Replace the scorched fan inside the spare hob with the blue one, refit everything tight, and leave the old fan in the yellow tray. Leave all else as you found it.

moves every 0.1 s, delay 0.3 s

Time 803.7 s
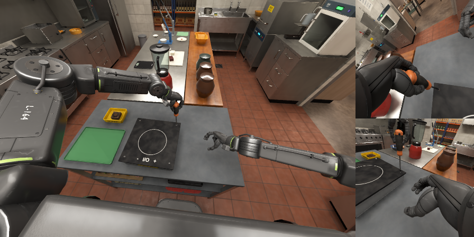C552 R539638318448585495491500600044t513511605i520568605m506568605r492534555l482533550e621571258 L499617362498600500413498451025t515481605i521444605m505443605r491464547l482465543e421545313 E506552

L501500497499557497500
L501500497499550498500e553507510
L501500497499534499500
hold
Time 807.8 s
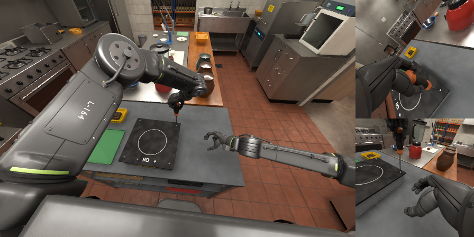C552 R539638318448585495491500600044t513511605i520568605m506568605r492534555l482533550e621571258 L499615361500600500592500460025t513481604i521443605m505442606r491464547l482465543e467533313 E506551

L499505499500502500500
L499505498500506500500
L498504498500513500500e488504504
L498502499500524500500e480499504
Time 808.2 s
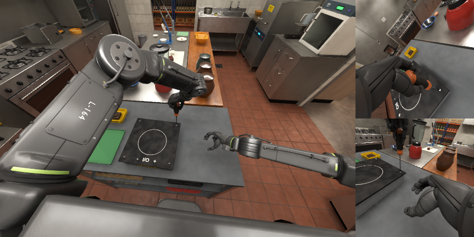C552 R539638318448585495491500600044t513511605i520568605m506568605r492534555l482533550e621571258 L499616361500600500591500460025t513481604i521443605m505442606r491464547l482465543e467534313 E506552

L497501500500535499500
L497501500500547499500e464490503
L498501499500555499500e449499505
L498501499500560500500e438509505
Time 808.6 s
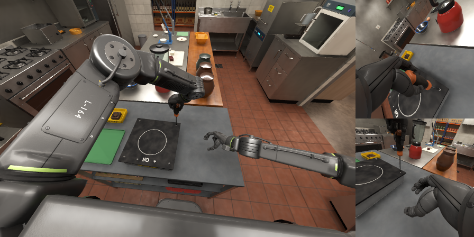C552 R539638318448585495491500600044t513511605i520568605m506568605r492534555l482533550e621571258 L499617361499600500583500445025t513481604i521443605m505442605r491464547l482465543e464534314 E506551

L498500499500562500500e433518503
L498500499501562499500
L499500499501562499500e443515495
L499500498501562499500
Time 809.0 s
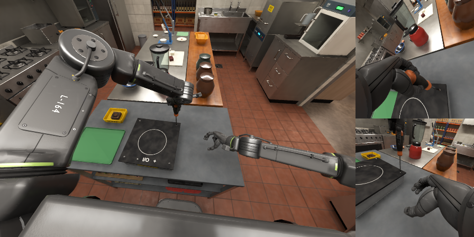C552 R539638318448585495491500600044t513511605i520568605m506568605r492534555l482533550e621571258 L499618362500600499538499408025t513481604i521443605m505442605r491464547l482465543e450533316 E506551

L499500498500562499500e459510492
L498501498500559499500e469509493
L498501499500555499500e480511496
L498500501501552498500e483523498
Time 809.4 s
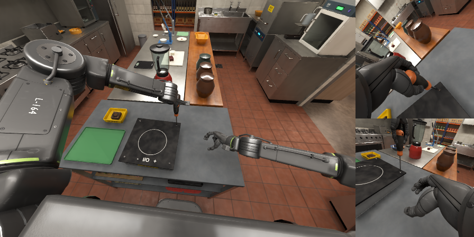C552 R539638318448585495491500600044t513511605i520568605m506568605r492534555l482533550e621571258 L499617361499600499471499404025t513481604i521443605m505442605r491464547l482465543e432537315 E506552

L499500502501549498500e483538498
L499500502501550498500
L498500501500554498500
L499500499500559498500
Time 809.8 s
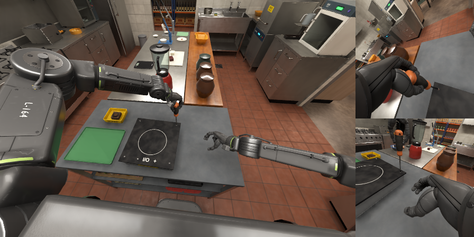C552 R539638318448585495491500600044t513511605i520568605m506568605r492534555l482533550e621571258 L499618361498600499421498438025t513481604i521444605m505443605r491464547l482465543e423540313 E506552

L500500498499562497500
L501500497499561497500e546525511
L501500497499556498500
L501500496499545498500
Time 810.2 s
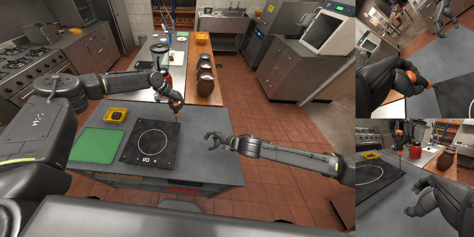C552 R539638318448585495491500600044t513511605i520568605m506568605r492534555l482533550e621571258 L498617362497600500400497493025t513481604i521444605m505443605r491464547l482465543e422554313 E506552

L500500497499529499500
hold
hold
hold
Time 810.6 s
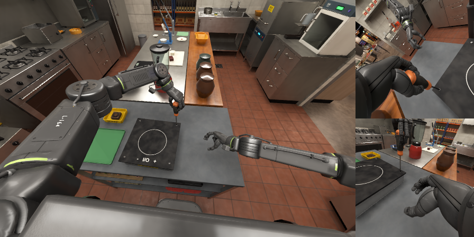C552 R539638318448585495491500600044t513511605i520568605m506568605r492534555l482533550e621571258 L498618362500600501413499549025t513481604i521444605m505443605r491464547l482465543e435561316 E506551

hold
hold
L500495498500498500500e500495501
L499492498500495500500e494493500
